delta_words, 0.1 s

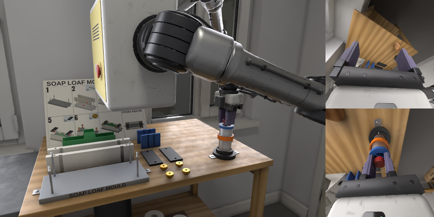R 237 246 807, 0 100 0, 43 0 -90, 24. L 277 110 1180, 0 100 0, 68 0 -73, 94. Base. Camera 387, 0 24 97, 100 0 0

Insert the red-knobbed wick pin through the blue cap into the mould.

R down 1 away 1 cw 26 close 9 L right 0 B500500500
